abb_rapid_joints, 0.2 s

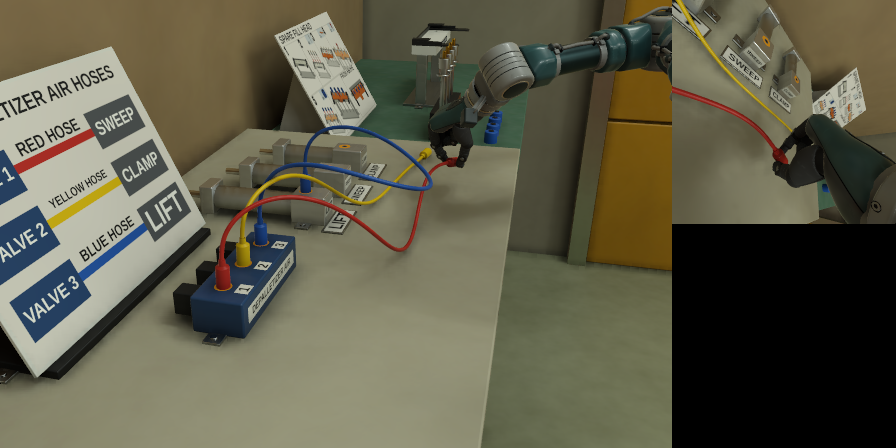R joints 105 90 -111 129 43 -81 57, 425 -413 904, -10 -34 -93, 94 -33 2, 4, tips 15 34 124, 15 61 125, 7 45 63, -10 42 56, -22 42 51. Torso joints 622. Base. Camera 292 835 1332, 25 -88 -41, -96 -27 -1
MoveAbsJ [104.8,90.3,-111.2,128.9,42.6,-81.4,56.6], vmax, fine, tool0;
g_MoveTo 4.1;
Set_thumb [15.2,33.8,124.3];
Set_index [15.4,61.3,125.5];
Set_middle [6.8,44.6,63.1];
Set_ring [-10.0,42.3,56.1];
Set_little [-21.8,41.8,51.1];
Set_torso [622.4];
Set_base [0.0,0.0,0.0];

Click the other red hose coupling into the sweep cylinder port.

MoveAbsJ [106.0,91.5,-109.1,125.2,48.8,-74.4,57.7], vmax, fine, tool0;
g_MoveTo 0.0;
Set_thumb [16.0,47.1,120.1];
Set_index [17.4,48.7,121.3];
Set_middle [6.8,44.6,63.0];
Set_ring [-10.5,41.8,56.5];
Set_little [-21.1,40.9,51.8];
Set_base [0.0,-0.1,0.0];
